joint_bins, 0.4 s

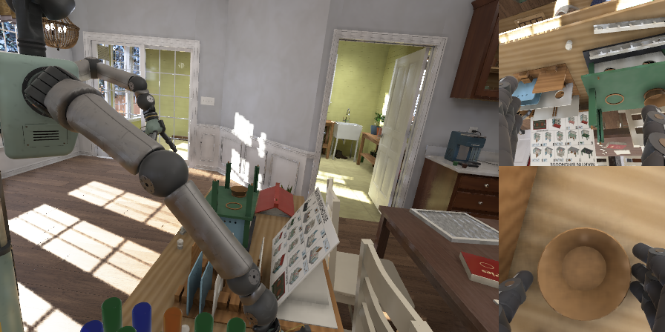R joints 49 64 -123 39 -4 18 -140, 401 -768 31, 29 -17 -94, -48 -88 1, 106, tips 0 -63 145, 23 61 147, 0 61 147, -23 61 147. L joints 112 46 -112 121 -51 7 9, 496 81 408, 16 -42 -90, 93 36 -1, 126, tips 0 76 145, 23 -74 147, 0 -74 147, -23 -74 147. Torso joints 860. Base. Camera -58 -1055 709, 67 69 -27, 73 -67 9

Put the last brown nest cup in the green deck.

126 126 128 125 129 129 129 210 128 129 128 128 127 128 128 127 128 128 127 128 128 128 128 128 128 128 128 255 128 128 128 128 128 128 128 128 128 128 128 128 128 128 128 128
